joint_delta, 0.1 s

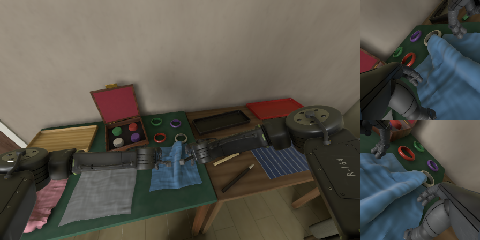R joints 91 24 -126 103 35 -50 97, 521 -49 30, 0 0 -100, 97 24 0, 56, tips 13 5 105, 20 74 106, 5 74 105, -8 34 56, -18 33 50. L joints 69 39 -99 111 27 -70 88, 501 103 30, 0 0 -100, -100 1 0, 56, tips 13 -5 105, 20 -74 106, 5 -73 105, -8 -34 56, -18 -33 50. Torso joints 710. Base. Head 0 41. Camera 139 1 608, 75 0 -66, 0 -100 0

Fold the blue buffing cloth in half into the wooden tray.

R476492495478469513511501t500500500i500500500m500500500r500500500l500500500 L481493494479478516508501t500500500i500500500m500500500r500500500l500500499 B500500500
